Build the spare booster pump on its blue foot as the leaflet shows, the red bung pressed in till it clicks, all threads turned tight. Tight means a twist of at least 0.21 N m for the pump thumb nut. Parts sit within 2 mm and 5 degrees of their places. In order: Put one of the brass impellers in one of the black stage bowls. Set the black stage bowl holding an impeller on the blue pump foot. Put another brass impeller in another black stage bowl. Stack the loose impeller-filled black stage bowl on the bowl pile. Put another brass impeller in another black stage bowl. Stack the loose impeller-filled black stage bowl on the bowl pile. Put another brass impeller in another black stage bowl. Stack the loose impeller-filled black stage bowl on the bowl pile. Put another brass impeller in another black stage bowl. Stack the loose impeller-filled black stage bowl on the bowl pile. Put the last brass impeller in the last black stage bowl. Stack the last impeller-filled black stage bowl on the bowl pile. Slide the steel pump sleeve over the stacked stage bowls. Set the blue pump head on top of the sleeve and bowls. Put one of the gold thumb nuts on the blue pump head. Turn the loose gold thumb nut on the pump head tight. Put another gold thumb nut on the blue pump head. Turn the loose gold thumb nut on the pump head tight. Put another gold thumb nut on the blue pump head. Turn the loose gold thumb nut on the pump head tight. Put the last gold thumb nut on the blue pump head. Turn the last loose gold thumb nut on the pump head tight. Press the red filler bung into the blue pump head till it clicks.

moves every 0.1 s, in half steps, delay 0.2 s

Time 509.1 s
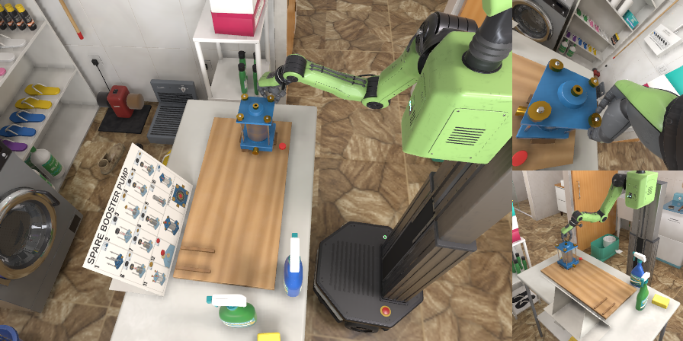C557 R497744488508599515413500550020t515523624i515571625m507544574r490540566e584718462

R497500495517468494500
R500500496517472494500
R500502496513476495500
R500502496510484497500
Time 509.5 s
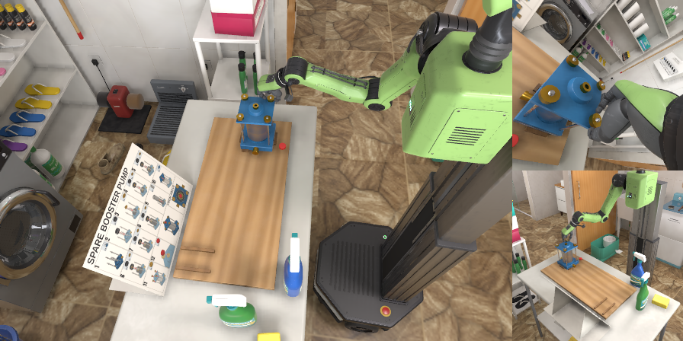C557 R496745488509596528405500531020t515523624i515571625m507544574r490540566e585719461

R499500498506490499500
hold
hold
hold
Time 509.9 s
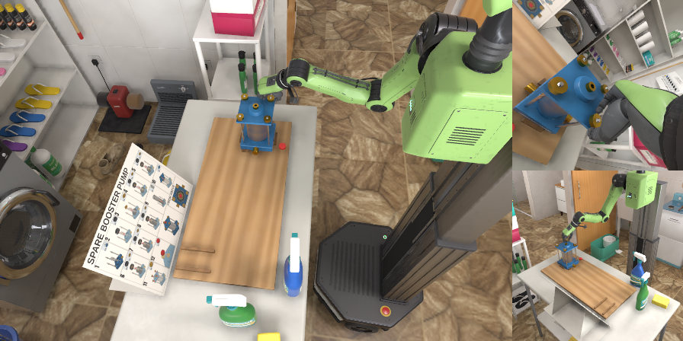C557 R496745488507593536402500519020t515523624i515571625m507544574r490540566e587719460

Rt500507500i500492500
Rt500511500i501489500
Rt500508500i500491500
Rt500503499i500498499
Rt501511496i502490496m500500497r500500497
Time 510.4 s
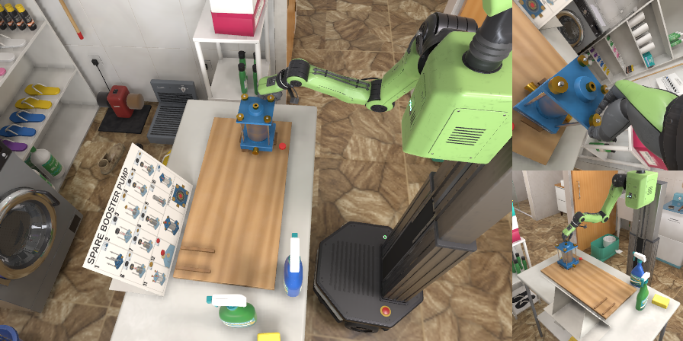C557 R496745488507593537402500518013t515527625i515565626m507544574r490540566e587719460

Rt502519493i503482493
R500500500498502501500t502520493m500500497r500500497
R500500500496508502500t502522493i503481493m500500497r500500497
R498498501492514502500m500500497
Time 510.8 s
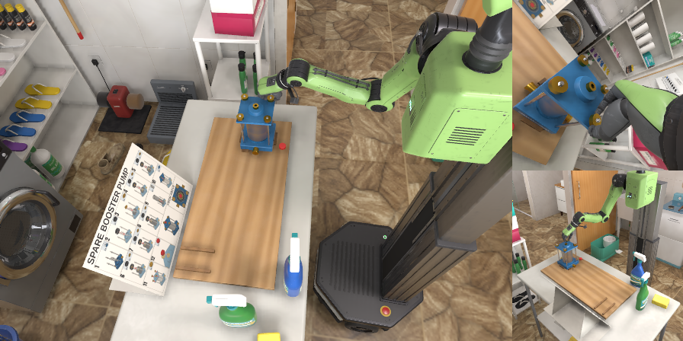C557 R496745488507593537402500518011t515527624i516564625m507544572r490540564e587719460

R498498501486520503500m500500497r500500497
R499498503485526505500m500500497r500500497
R499498503483528506500
R499498503483530506500i502482494m500500497r500501498
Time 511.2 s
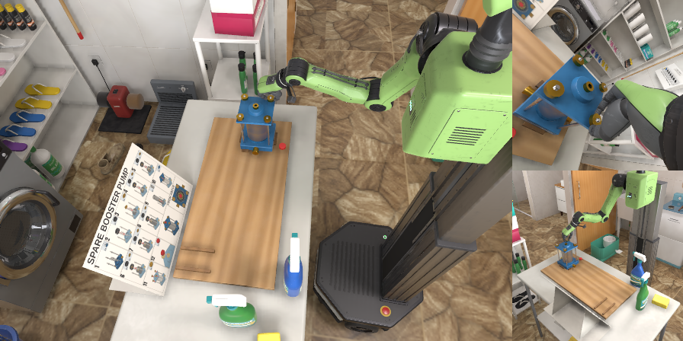C557 R496745488509595530404500528011t514528624i516564625m507544568r490540560e586719461

R499498503484530508500
R502498504484530508500t506521494m500500497r500501498
R502498504487530509500
R502498504487528509500
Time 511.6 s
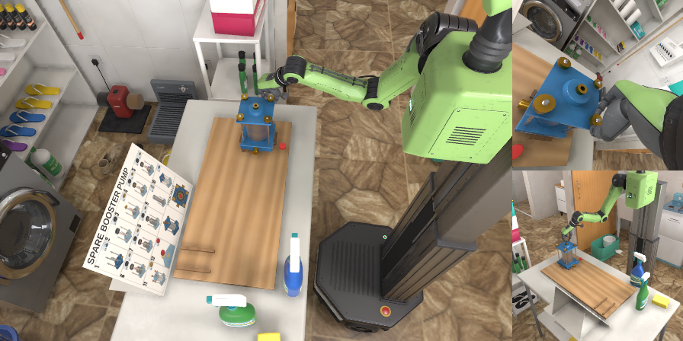C557 R496745488508599514414500550011t513528624i516564625m507544565r490541557e584718462

R502498504486528512500m500501499r500502499
R501498502487530513500
R503498501487528513500
R503498501487528513500
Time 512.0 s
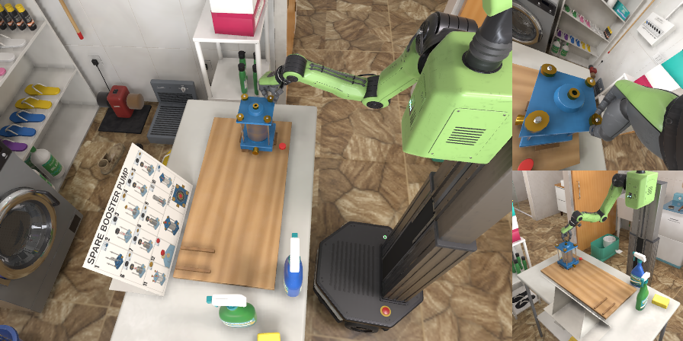C557 R496745488503600504425500566011t514528624i515564625m507544563r490542556e584717463

R504498503488528515500
R504500503488526517500
R503500501490522516500
R503498501493516513500
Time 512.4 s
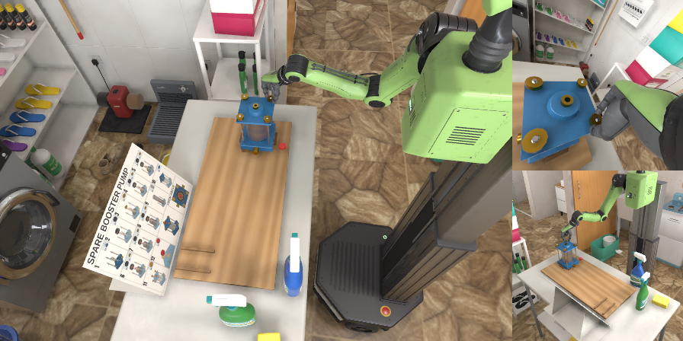C557 R496745489493600495440500580011t514529624i515564625m507545563r490543555e586717464

R503500501495510507500t507521493
R500500500497506504500
hold
hold
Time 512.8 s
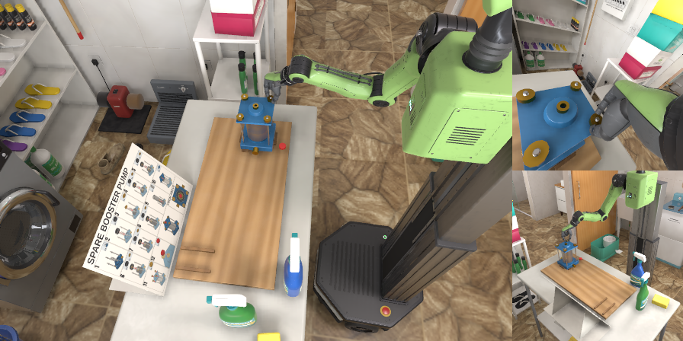C557 R497745489482598490451500587011t513529624i515564625m507545563r490543555e589718464

Rt505516496i502486496
Rt502505499i501495499
Rt500499500i500501500
Rt500498500i500502500
Rt500497500i500503500
Rt500496500i500504500
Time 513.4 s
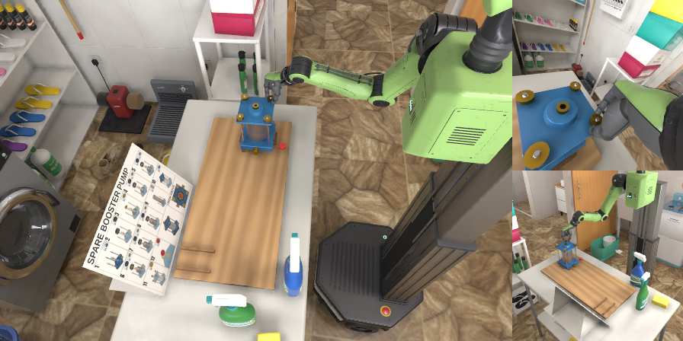C557 R497745489482598490452500588013t513527624i515566625m507545563r490543555e589718464

Rt501495500i500505500m500499505r500498504
Rm500499506r500497506
Rt501498500m499501507r500498508
Rm499500506
Rt501500500m499500505r500500504
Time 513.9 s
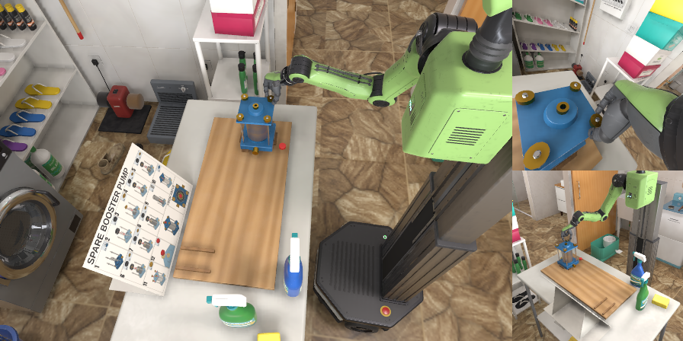C557 R496745489482598490452500588020t514522624i515571625m507544566r490541559e589718464

Rm500500502r500500503
Rm500500502
hold
hold
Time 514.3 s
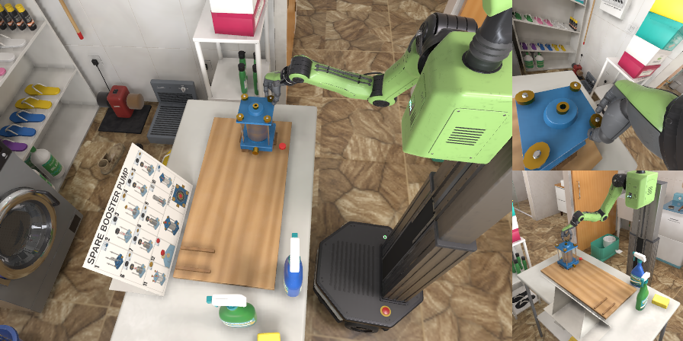C557 R497745489482598490452500588021t515522624i516572625m506544572r490541566e589718464

R500500500503496496500t500503500i500498500
R499498498505490493500t500507499i500494499m500500499r500500498
R499498498507484487500t500502500i500498500m500500501r500499500
R497500499510480484500t500498500i499501500
R496500497512476483500t500496501r500500501
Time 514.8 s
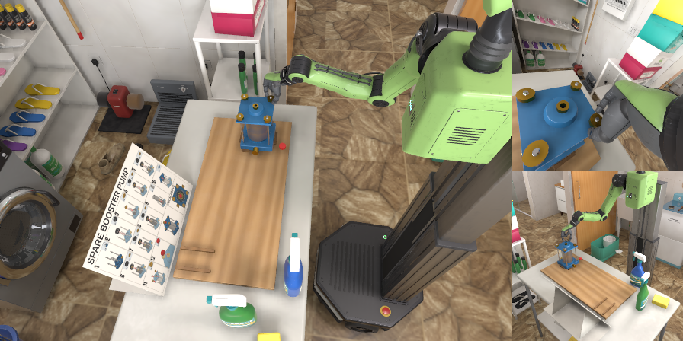C557 R497744489486599492447500585016t515526624i516569625m506544573r490541565e588718464

R496498497512472485500
R498500496513472487500
R498500496513472487500
R498500496513472487500
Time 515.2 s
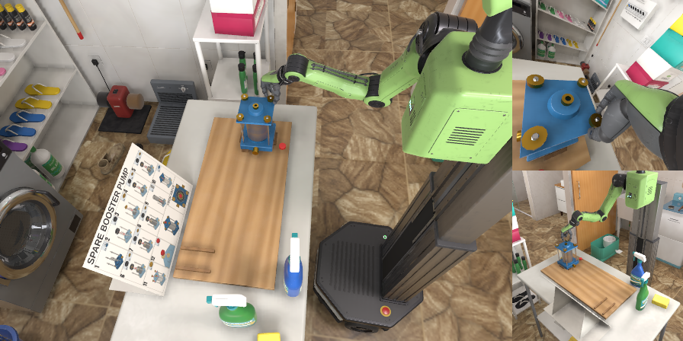C557 R497745489497600498434500575020t515522624i515571625m506544574r490540566e585717463

R498500496514470488500
R498500496515470490500
R500500496515472490500
R500500496514472493500
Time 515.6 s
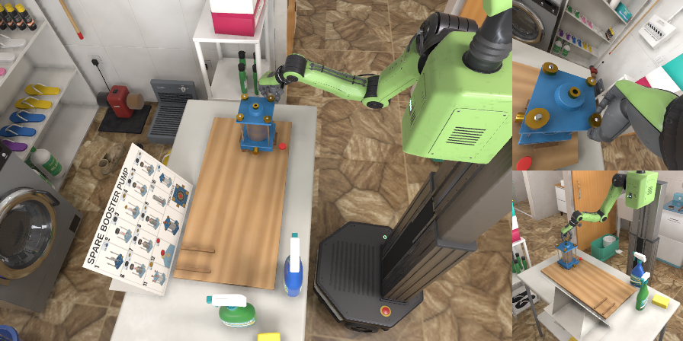C557 R497745488506599509420500559020t515522625i515571625m506544574r490540566e584718462

R500502496514472493500
R501502497514474493500
R501500497513478495500
R501500497510484497500
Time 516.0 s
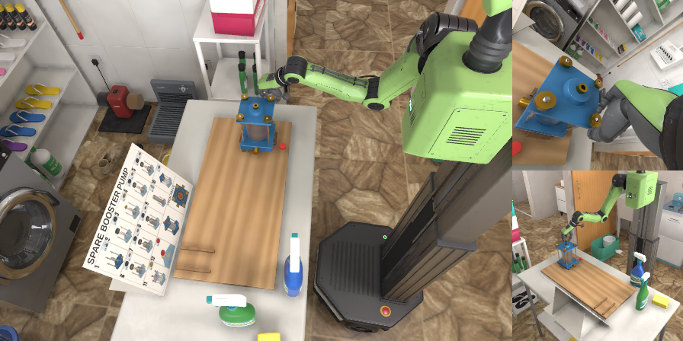C557 R497745488509597521409500541020t515522625i515571625m506544574r490540566e585718461

R501500497505490497500
hold
hold
Rt500506500i500497500
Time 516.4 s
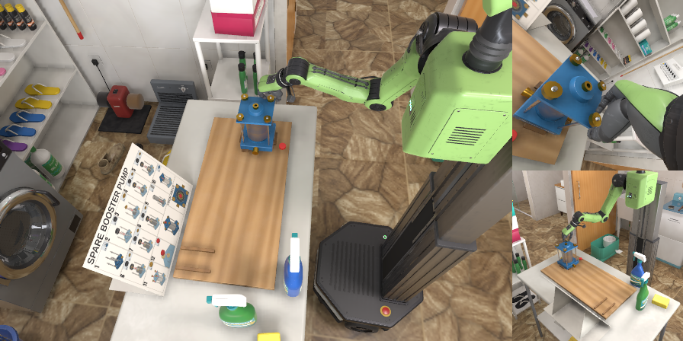C557 R497745488509595530404500529020t515522625i515571625m506544574r490540566e586719461

Rt500512500i501489501
Rt500509500
Ri500494500
Rt501506498i501493497m500500499
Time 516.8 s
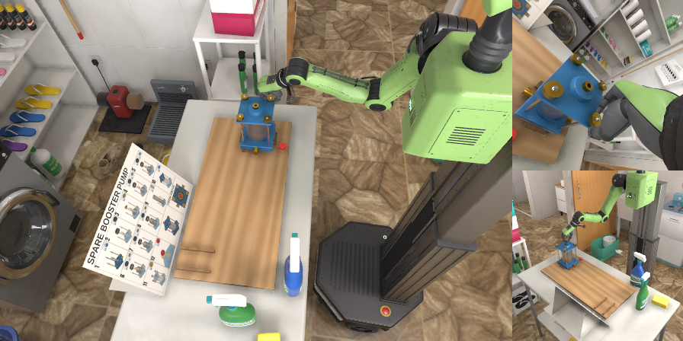C557 R497745488509595530404500529014t515527625i515568626m506544574r490540566e586719461

Rt501516495i502484494m500500497r500500497
Rt502524491i504477491
R500500500496506502500t503526490i505474490m500500497r500500497
R500500500493512504500t503526490m500500497r500500497
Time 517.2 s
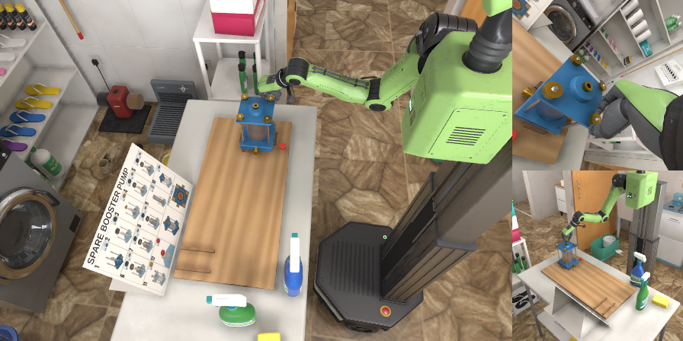C557 R497745488509595530404500529010t515529625i515565626m506544573r490540566e586719461

R498500501488520504500i503474489m500500497r500500497
R499502498487524505500m500500497r500500497
R498502496485528505500i497474489m500500497r500500497
R499502498483530506500
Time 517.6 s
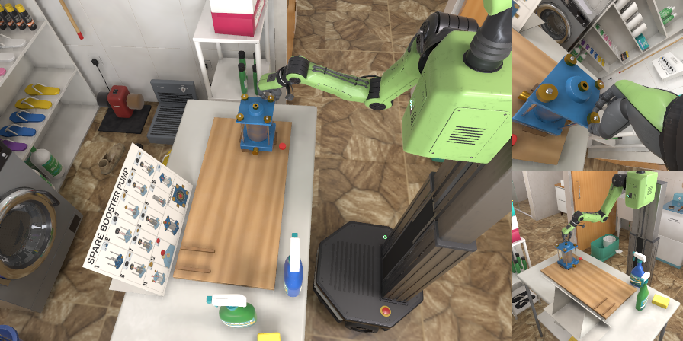C557 R497744489509597524407499537009t517530625i523565626m506544569r490540561e585718462

R500500500484530508500t505527489m500500497r500501497
R502498504485530510500t509527489i502475490m500500497
R503498505486530512500
R504498504486530512500t512527490m500501498r500501499
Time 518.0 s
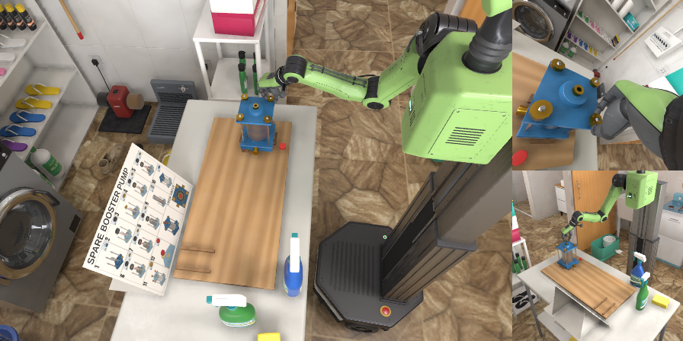C557 R497745488507599511417500556009t510530624i517564625m506544566r490541558e584718462

R504498503487530513500
R501498502487530513500t513526490i497474489m500501499r499501499
R501498502488526513500
R501498502490522512500
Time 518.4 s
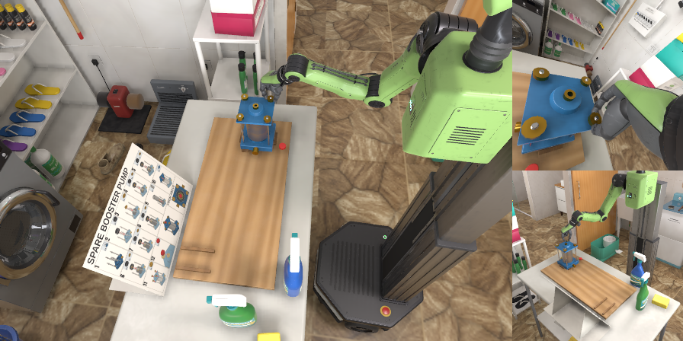C557 R497745489498600499434499575008t511531624i523563625m506545563r490542556e586717464

R504500503494516510500t513528489i504476491r500501500
R505498502496510506500
hold
hold
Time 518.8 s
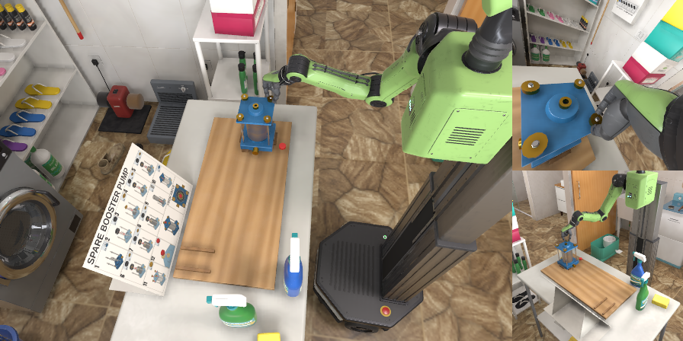C557 R497745488490599493444500583010t511530624i515564625m506545563r489543556e587718464

R504498503500502500500t511521493i503481494
R503498501t504507498i501494498
Rt500499500i500501500
R501500502t500498500i500502500
Rt500497500i499503500
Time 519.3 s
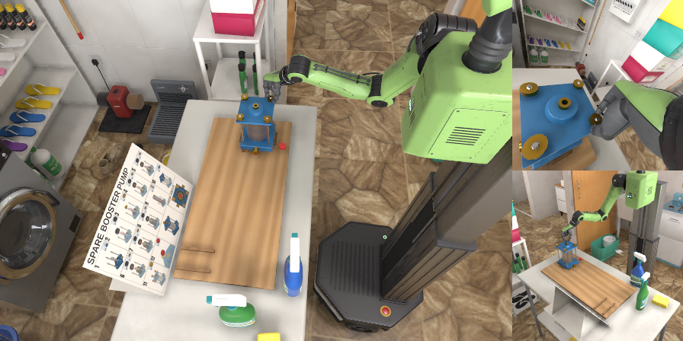C557 R497745488488599493445500583011t512530624i515565626m506545563r490543556e588718464

Rt501496500i500503500
Rt502493500i500506500m500499505r500498504
Rt503495500i500503500m500500506r500497506
Rm500500506r500498507
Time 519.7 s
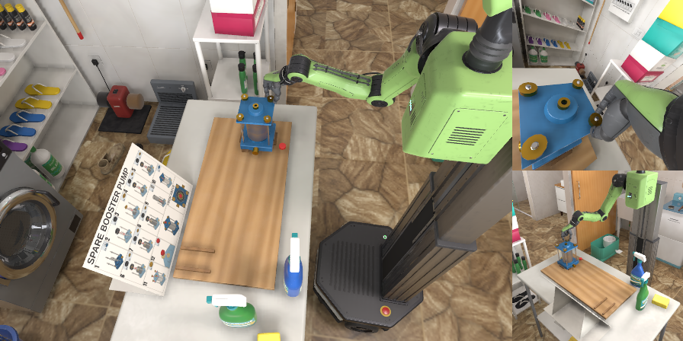C557 R497745489488599493445500584016t511526624i515569626m506545563r490543556e588717464

Rm500500506r500499506
Rm500499504
Rm500499504r500500503
Rm500500502
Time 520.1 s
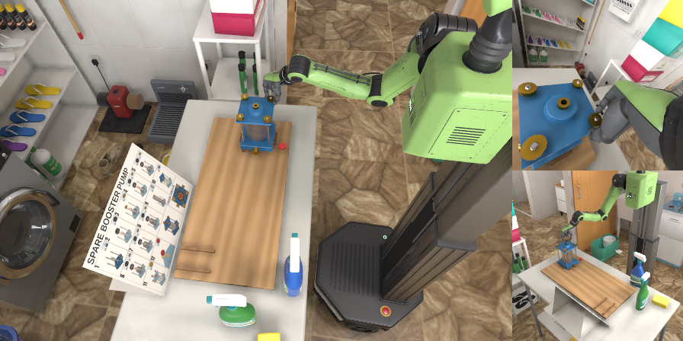C557 R497745489488599493446500584022t514522624i515572626m506544570r490541563e588717464

Rm500500502
hold
Ri500498500
R499498498503496496500t501501501i500499500
R499498498505490493500
R497500499508482489500t501501500
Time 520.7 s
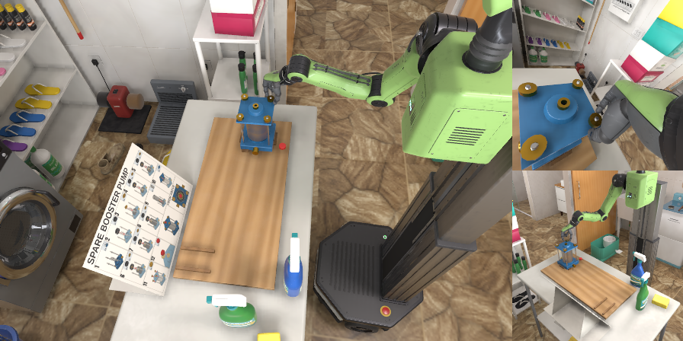C557 R497744489489599493445500583021t514521624i515571626m506543574r490541566e587717464

R496502497511476486500
R498500496512474485500
R498500496513472487500
R498500496512474489500
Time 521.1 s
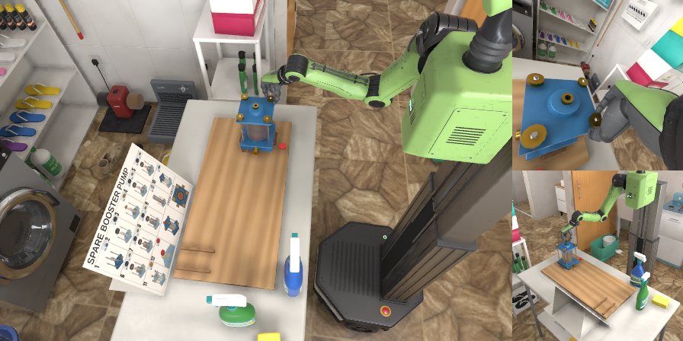C557 R497745489499600499432500573020t515523624i515571626m506543574r490541566e585717463

R498500496511478490500
R498500496508484494500
hold
R499500498502496499500
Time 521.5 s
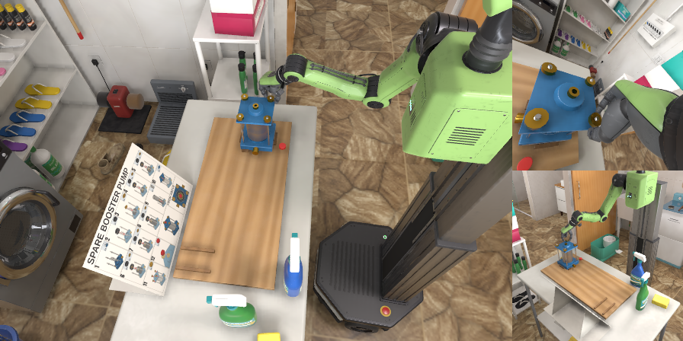C557 R497745488506600507421500562020t515523624i515571626m506543574r490541566e584717463

hold
Rt500507500i500491500
Rt500511500i501488500
Rt500511500i500493499
